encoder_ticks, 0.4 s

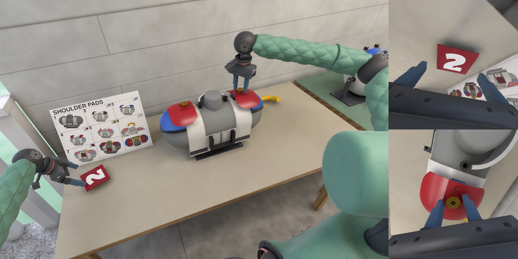R joints 105 39 -88 99 103 -99 -60, 774 -131 296, 0 0 -100, 85 53 0, 40. L joints 91 82 -94 88 118 -75 -70, 722 663 88, 16 -47 -87, 95 33 0, 110. Torso joints 476. Base. Camera 25 316 827, 71 -20 -67, -32 -95 -6
3239,2488,1051,3178,3217,923,1367,40,3083,2982,976,3051,3389,1198,1256,110,476,0,0,2048

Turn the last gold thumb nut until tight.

3238,2488,1050,3178,3217,924,1368,0,3091,2983,945,3032,3400,1214,1235,110,478,0,0,2048
